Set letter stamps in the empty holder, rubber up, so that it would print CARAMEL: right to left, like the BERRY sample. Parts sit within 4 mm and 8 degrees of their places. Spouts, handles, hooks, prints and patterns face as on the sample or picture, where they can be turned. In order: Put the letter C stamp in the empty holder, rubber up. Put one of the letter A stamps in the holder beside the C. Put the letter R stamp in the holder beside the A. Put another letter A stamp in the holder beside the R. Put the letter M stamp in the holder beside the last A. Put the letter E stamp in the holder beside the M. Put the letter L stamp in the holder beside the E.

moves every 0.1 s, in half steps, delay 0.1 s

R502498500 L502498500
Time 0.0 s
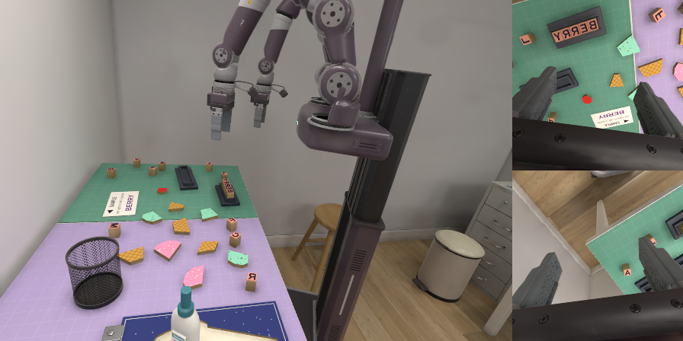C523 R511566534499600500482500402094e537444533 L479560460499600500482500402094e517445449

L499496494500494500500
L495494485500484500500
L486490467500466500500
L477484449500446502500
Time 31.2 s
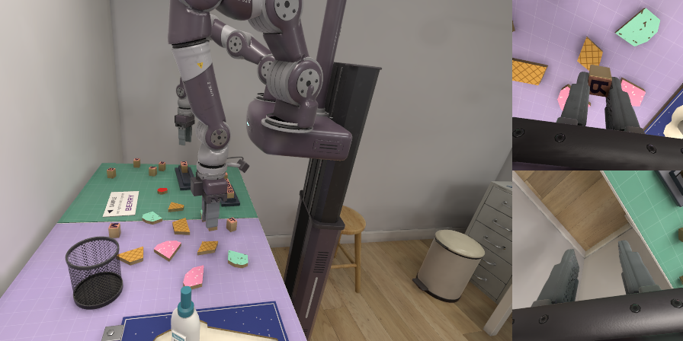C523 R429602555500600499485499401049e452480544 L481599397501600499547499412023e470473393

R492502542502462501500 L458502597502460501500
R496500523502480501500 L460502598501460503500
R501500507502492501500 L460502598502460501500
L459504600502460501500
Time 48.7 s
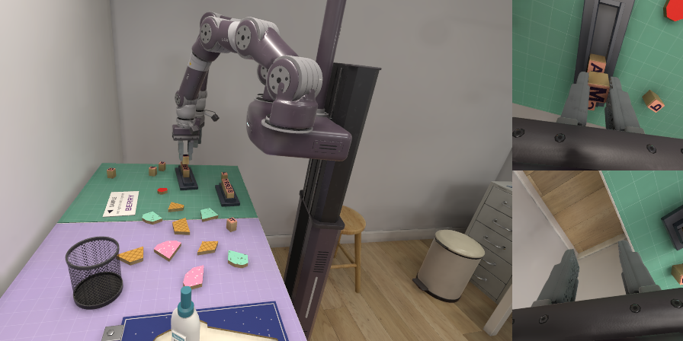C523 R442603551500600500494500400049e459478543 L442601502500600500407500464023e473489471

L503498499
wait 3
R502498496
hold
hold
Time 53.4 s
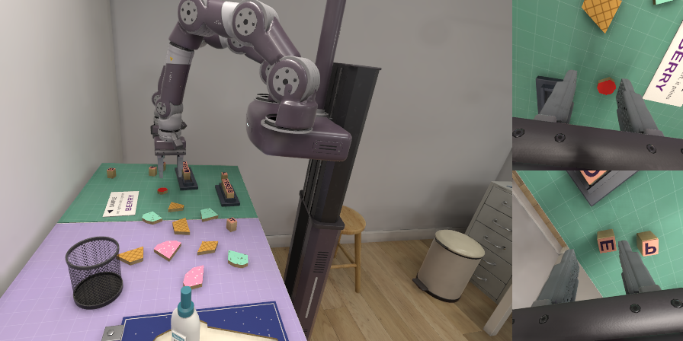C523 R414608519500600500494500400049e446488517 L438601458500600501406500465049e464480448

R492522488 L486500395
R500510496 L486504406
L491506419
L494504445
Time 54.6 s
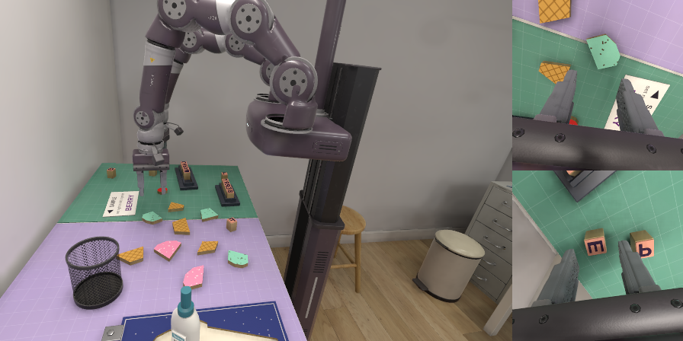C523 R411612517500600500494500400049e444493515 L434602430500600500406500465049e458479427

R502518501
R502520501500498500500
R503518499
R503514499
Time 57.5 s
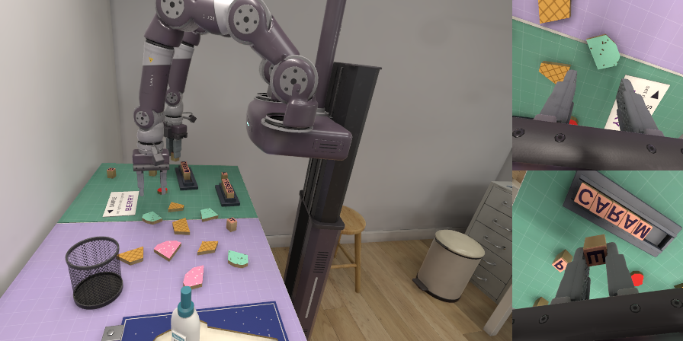C523 R431600501500600501591501459023e454477503 L434602430500600500406500465049e457479427

R550506461498422499500
R550510463500428500500
R546510466500440500500
R537508473500458500500
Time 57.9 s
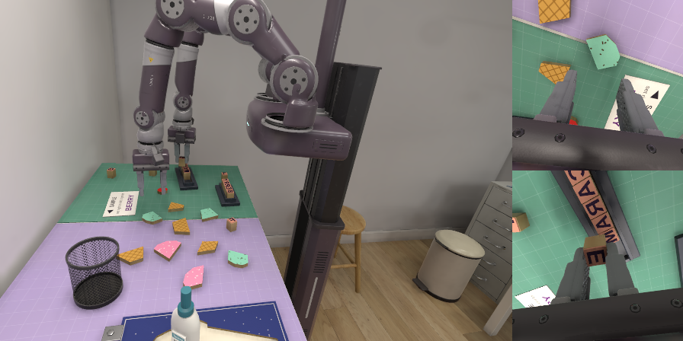C523 R441602493500600501599500514023e457476496 L434602430500600500406500465049e457479427

R525506483500474500500
R515504491500488500500
hold
hold
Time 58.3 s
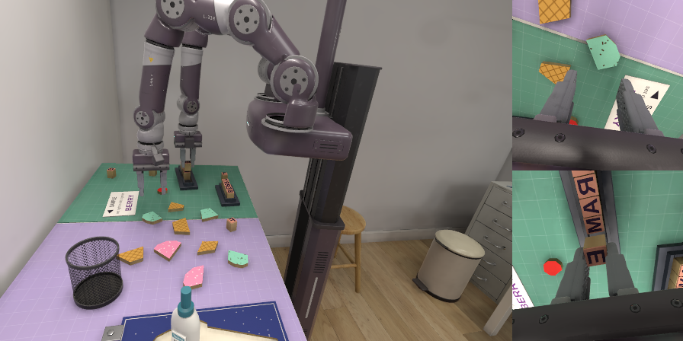C523 R447603488499600502593500536023e460477492 L434602430500600500406500465049e457479427

hold
hold
hold
R503500503
hold
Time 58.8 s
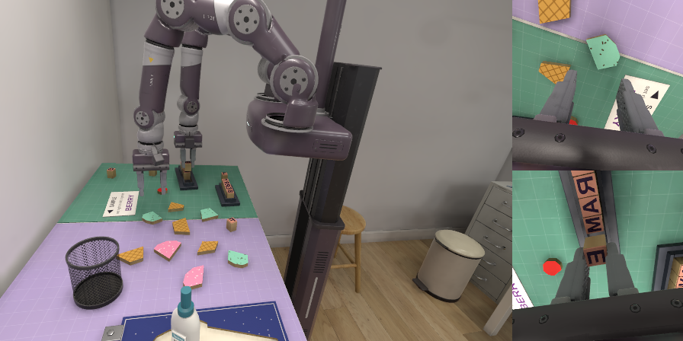C523 R447603488500600501593500536023e459477492 L434602430500600500406500465049e457479427

hold
hold
R502506495
R505514489
R506526492
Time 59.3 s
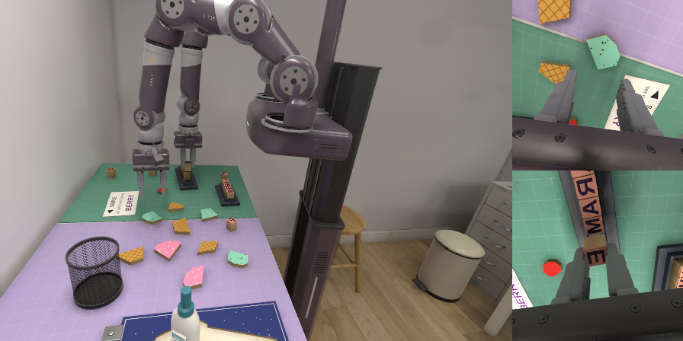C523 R447604488500600501593500536023e459478491 L434602430500600500406500465049e457479427

R503532497
R502530501
R502522501
R502514501
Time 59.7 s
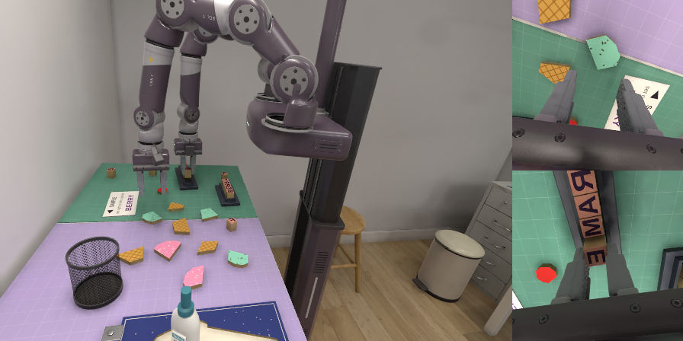C523 R447610487500600502593500536023e459484490 L434602430500600500406500465049e457479427

R502512501
R501510503
R500508504
R500506504
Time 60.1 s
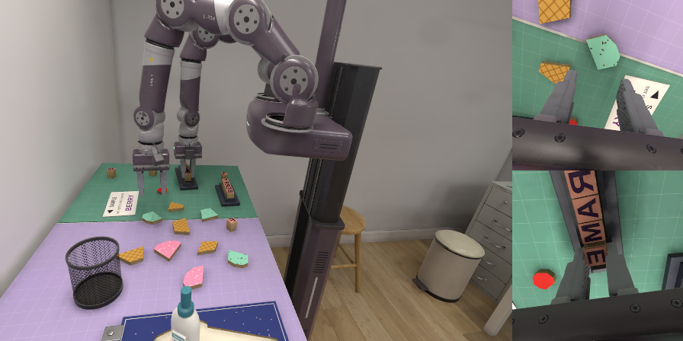C523 R447614488500600502593500536023e459488490 L434602430500600500406500465049e457479427

R500506504
hold
hold
R502500501500500500526
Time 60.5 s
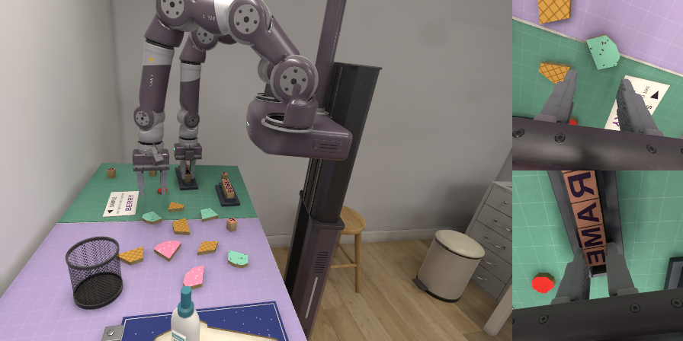C523 R447615488500600501593500536023e458489491 L434602430500600500406500465049e457479427

hold
hold
R502498501
R502496501
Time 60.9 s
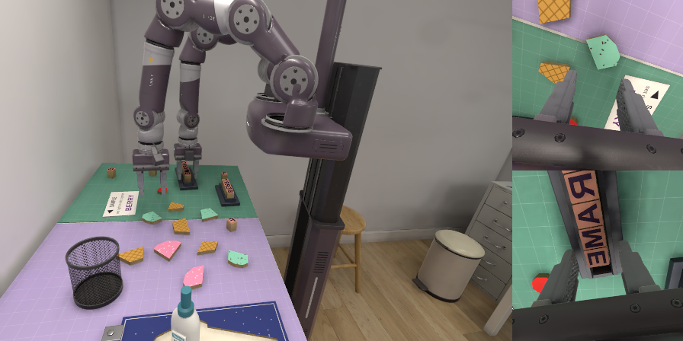C523 R447615488500600501593500536049e458489491 L434602430500600500406500465049e457479427

R504488502
R504478502
R505466502500502500500
R511458505500508500500
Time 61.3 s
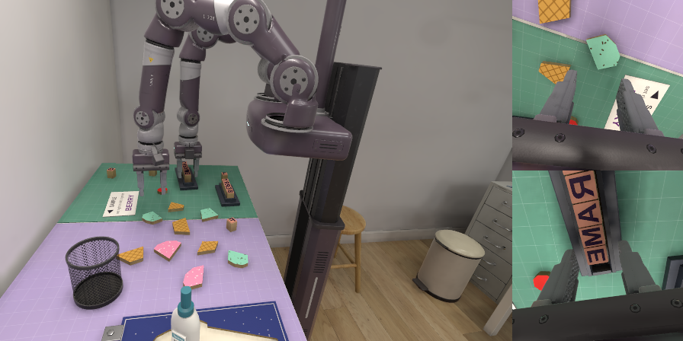C523 R447613489500600501593500536049e458487491 L434602430500600500406500465049e457479427

R527464512500524500500
R543474522500540500500
R555484529500556500500
R559490531500570500500
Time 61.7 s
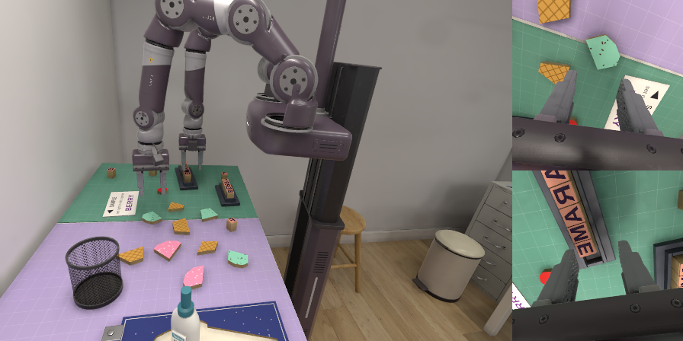C523 R451606491500600501598500520049e463479494 L434602430500600500406500465049e457479427

R559496531500576500500
R557498530501576498500
R557500530501578498500
R558502528500578500500e543502526
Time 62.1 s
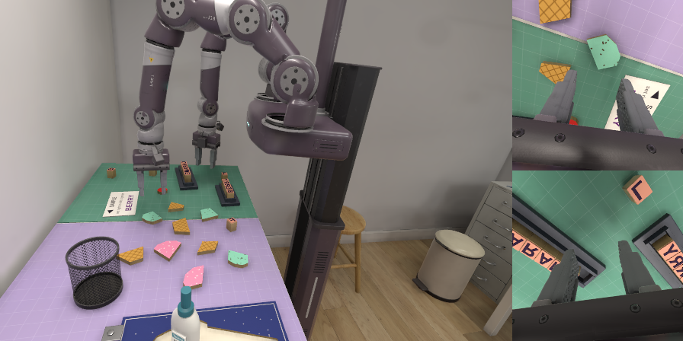C523 R463604498500600500594500466049e474478500 L434602430500600500406500465049e457479427

R558504528500576500500e540504523
R558508528500576500500e507506519
R549518527500570500500
R541528521500560500500
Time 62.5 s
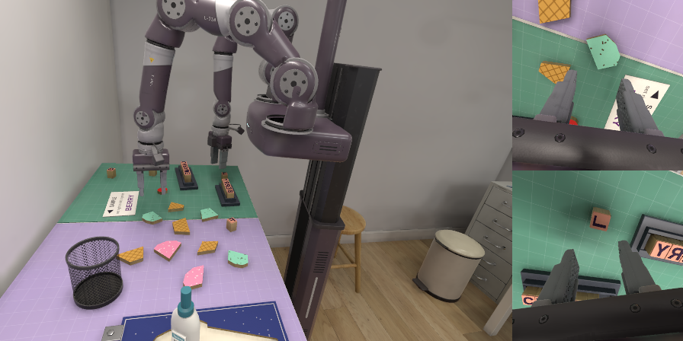C523 R474605503500600500565500424049e480479505 L434602430500600500406500465049e457479427

R529530513501544498500
R516522507500526500500
R510512502
hold
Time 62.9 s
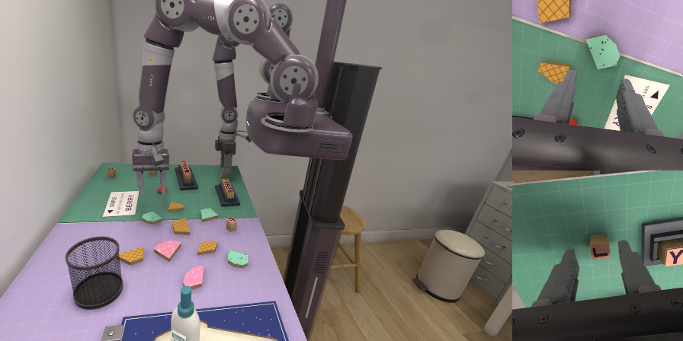C523 R481612507500600500530499405049e478485507 L434602430500600500406500465049e457479427

hold
hold
hold
hold
R501504498
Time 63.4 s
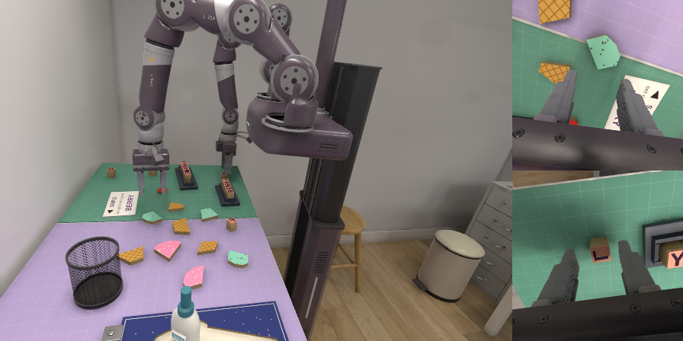C523 R482612507500600499529499404049e478485507 L434602430500600500406500465049e457479427

R502512496e488514492
R502518496e480522491
R502522496e482524492 Le498500499
R501520498e483524494
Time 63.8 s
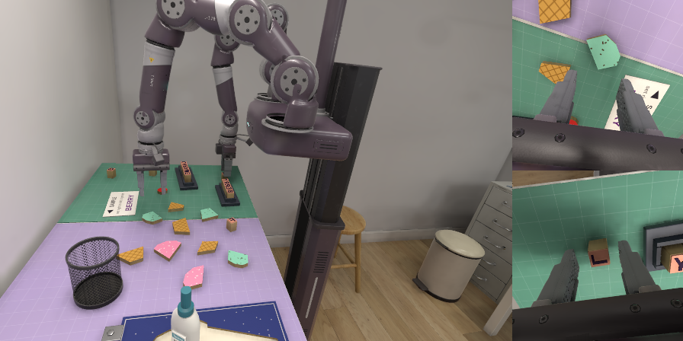C523 R482615507500600500529500404049e476488506 L434602430500600500406500465049e457479427

R500516500e486518496 Le498500499
R502508501
hold
hold
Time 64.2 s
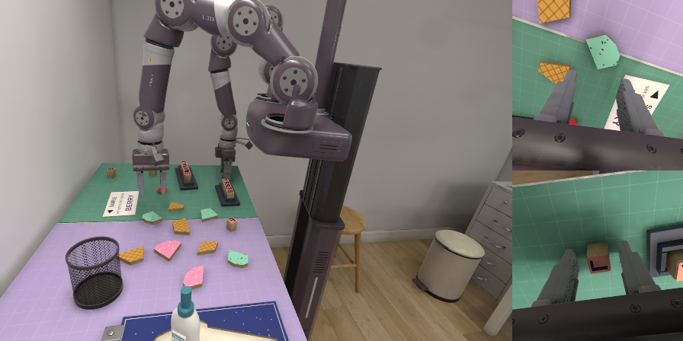C523 R481618507500600499529499404049e473492506 L434602430500600500406500465049e456479427

R503498499502500501460
R503500499502500501460
R503500499500500500460
R503498499500500500490
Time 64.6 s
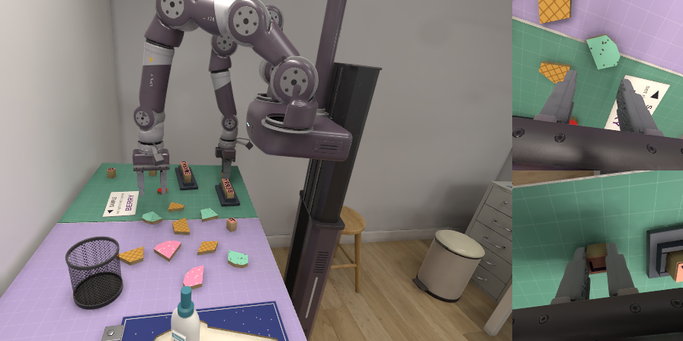C523 R482618507500600500529500404023e473492505 L434602430500600500406500465049e456479427

R502498501500500500490
R502500501500500500490
hold
hold
hold
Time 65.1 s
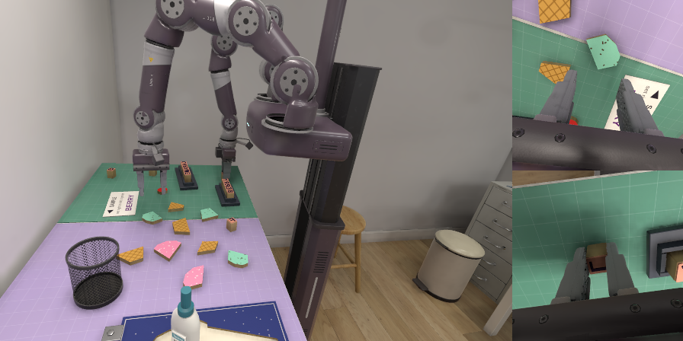C523 R482618507500600500530500404023e473492505 L434602430500600500406500465049e456479427

hold
R501488498
R501474498e496476500
R498456499500504500500
R495442498500512500500
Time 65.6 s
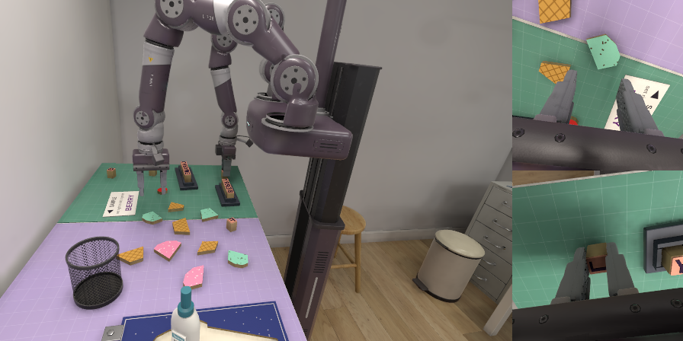C523 R481616506500600500530500404023e473489505 L434602430500600500406500465049e456479427

R483436490500530500500
R468440483500548500500
R453454479501566498500
R440470473501578498500
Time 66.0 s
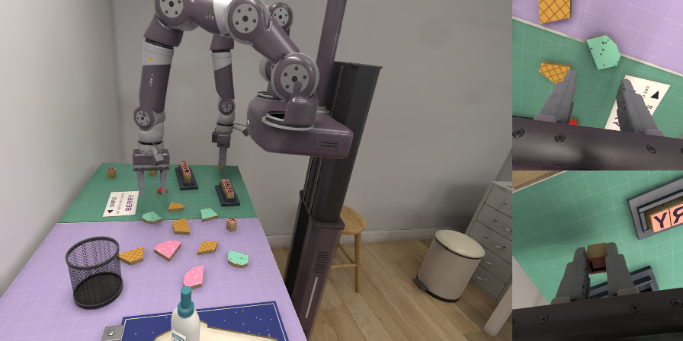C523 R477603505500600500509500400023e476476504 L434602430500600500406500465049e456479427

R433484470500584500500
R431494469499584502500
R431498469499582502500e471506482
R433500468500582500500e477510483
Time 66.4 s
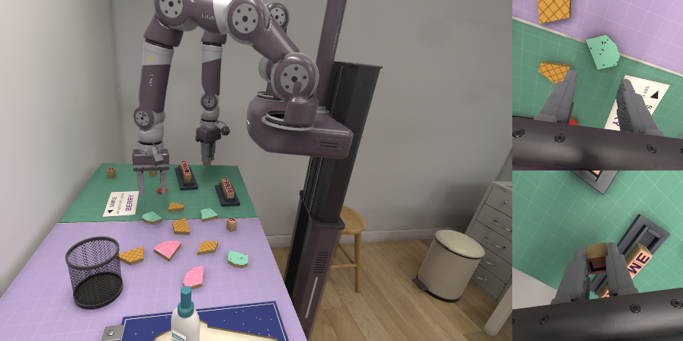C523 R462599498501600500445500416023e473473501 L434602430500600500406500465049e456479427

R435502469500576500500
R442504472499566502500
R455504478501548503500
R471504487501530503500
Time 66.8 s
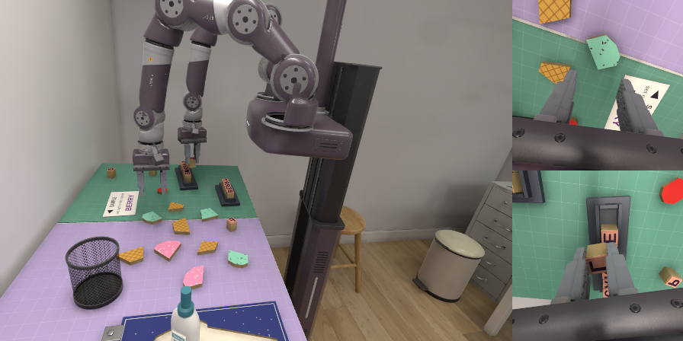C523 R448600492501600499411500455023e467476497 L434602430500600500406500465049e456479427

R487502494499514502500
hold
R504498500500500500500
hold
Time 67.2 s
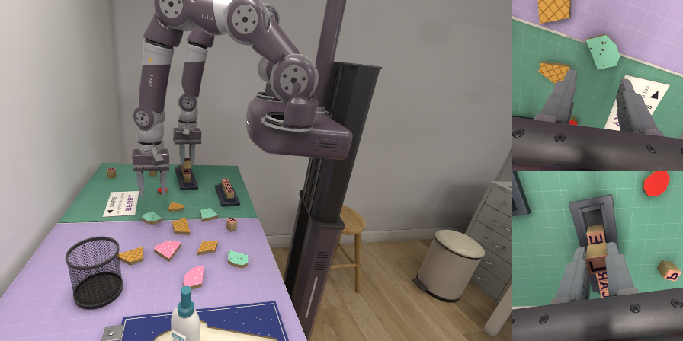C523 R446601490500600499407500464023e465477496 L434602430500600500406500465049e456479427

hold
R505500489
R509502480
R515508472
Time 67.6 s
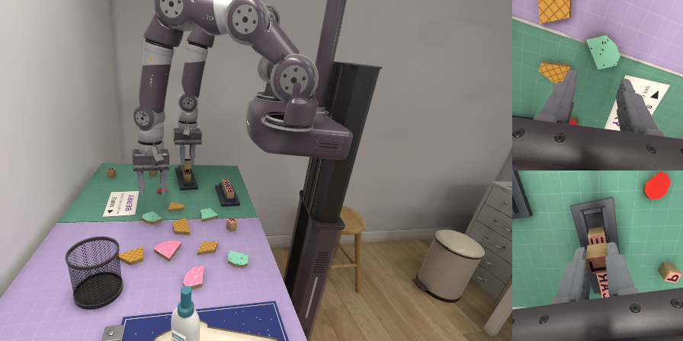C523 R446601489500600500407500464023e466477495 L434602430500600500406500465049e456479427

R517514466
R513526475
R505534489
R503536499
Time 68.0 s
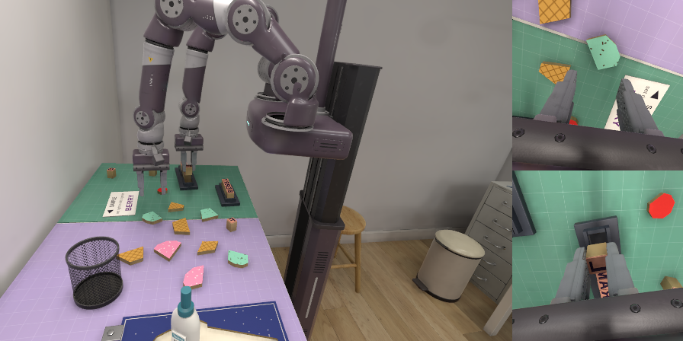C523 R449606483500600500407500463023e466480490 L434602430500600500406500465049e456479427

R501530503
R501522503
R502516501
R502512501
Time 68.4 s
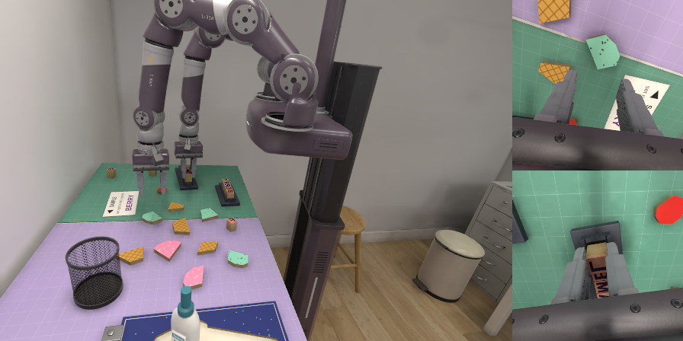C523 R448612483500600500407500464023e463486489 L434602430500600500406500465049e456479427

R502510501
R502510501
R502508501
R502504501
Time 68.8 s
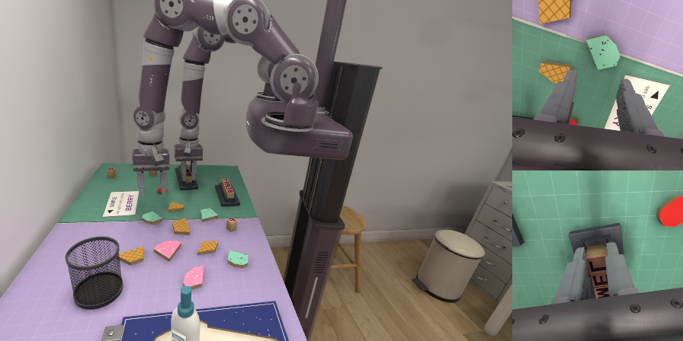C523 R449615483500600500407500464023e463489489 L434602430500600500406500465049e456479427

hold
hold
R502498501
hold
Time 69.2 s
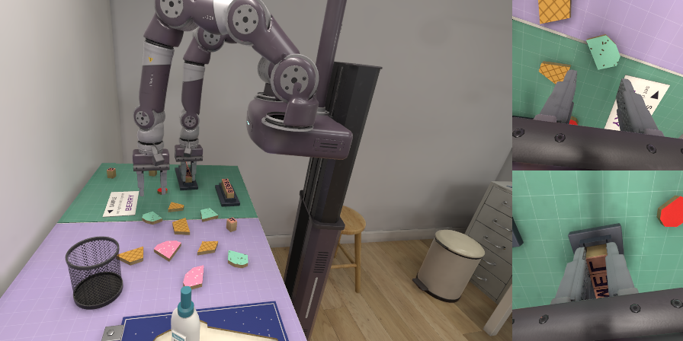C523 R449615483500600500407500464023e462489489 L434602430500600500406500465049e456479427

hold
hold
R502498501500500500527
hold
hold
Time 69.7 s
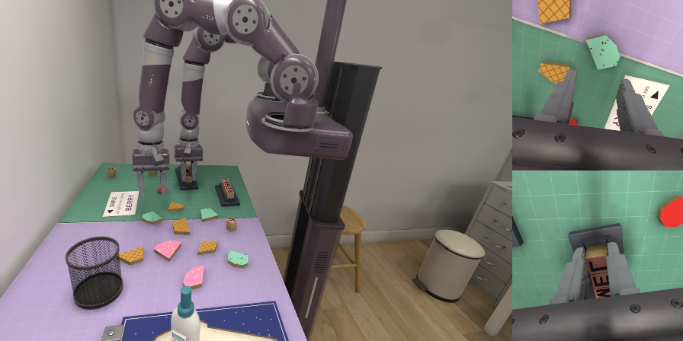C523 R448615483500600500407500464040e463489489 L434602430500600500406500465049e456479427

hold
R503496499
R503490499
R503478499
R502462501
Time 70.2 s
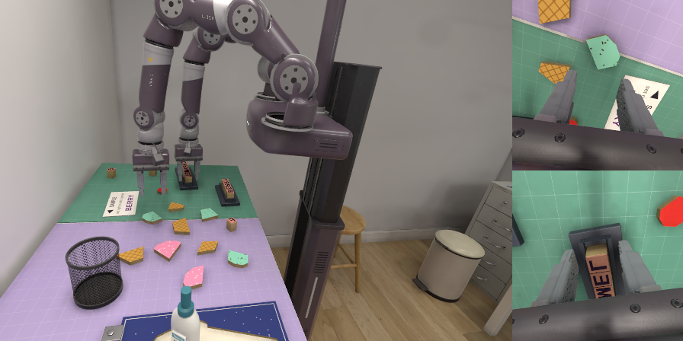C523 R448614483500600499407500464050e463489489 L434602430500600500406500465049e456479427

R502444501
R502428501
R502424501
R502432501
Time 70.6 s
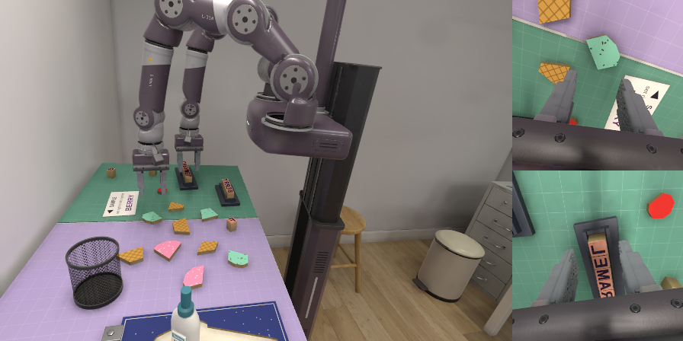C523 R449603483500600499407500463050e466478491 L434602430500600500406500465049e456479427

R502446501
R502464501
R502480501
R501490498
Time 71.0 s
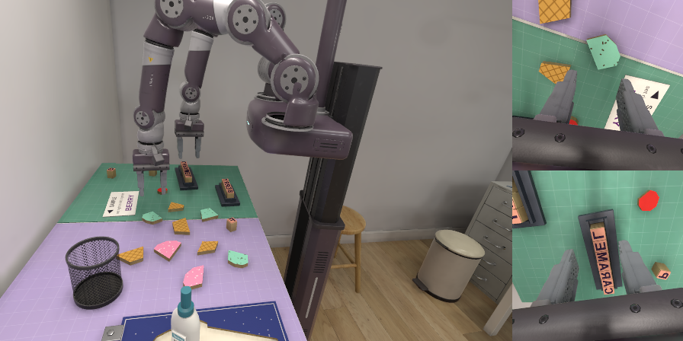C523 R449591484500600499407500464050e471468493 L434602430500600500406500465049e456479427

R501496498
hold
hold
hold
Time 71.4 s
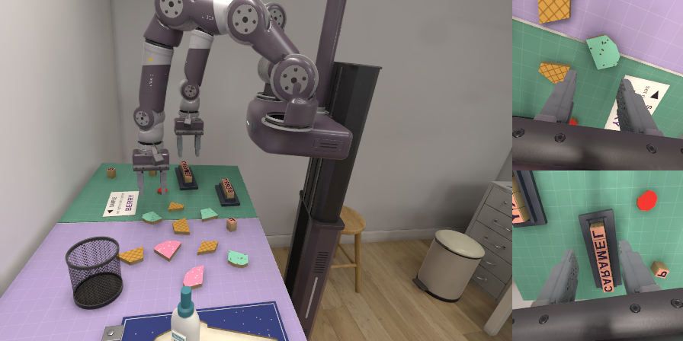C523 R448590483500600499407500464050e472468493 L434602430500600500406500465049e456479427

hold
hold
hold
hold
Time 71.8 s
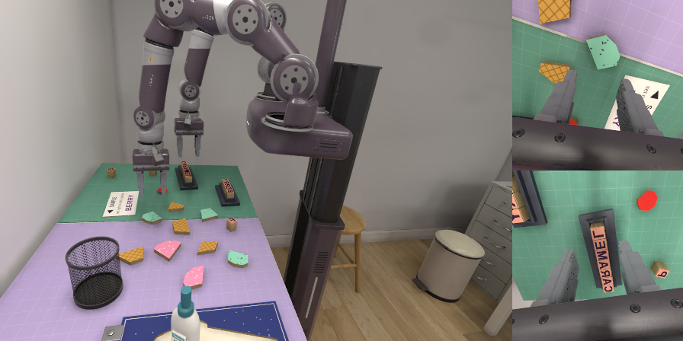C523 R448590483500600499407500464050e472468493 L434602430500600500406500465049e456479427

hold
hold
hold
hold
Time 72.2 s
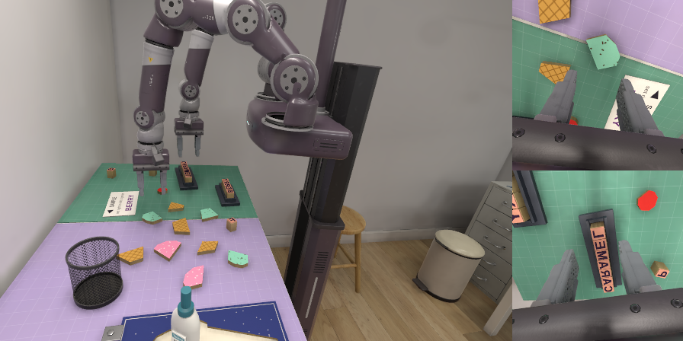C523 R448590483500600499407500464050e472468493 L434602430500600500406500465049e456479427

done
